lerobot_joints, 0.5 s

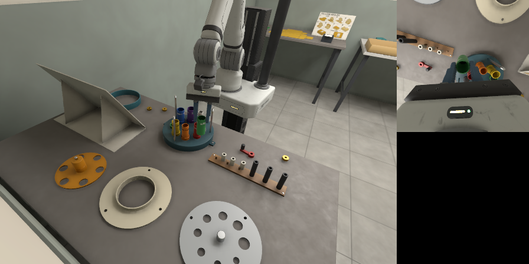R joints -16 16 118 4 36 -14, 517 143 180, 15 8 -98, 46 -89 0, 32. Torso joints 485. Base. Camera 989 458 578, -64 -44 -63, -60 80 5
{"j1.pos": -16.3, "j2.pos": 16.2, "j3.pos": 117.6, "j4.pos": 3.6, "j5.pos": 36.4, "j6.pos": -14.0, "grip.pos": 29, "t1.pos": 484.8, "forward.pos": 0.0, "left.pos": 0.0, "turn_left.pos": 0.0}

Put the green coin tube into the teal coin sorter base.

{"j1.pos": -2.1, "j2.pos": 9.9, "j3.pos": 124.4, "j4.pos": 4.5, "j5.pos": 36.6, "j6.pos": -21.1, "grip.pos": 0, "t1.pos": 484.7, "forward.pos": 0.2, "left.pos": 0.0, "turn_left.pos": 0.0}
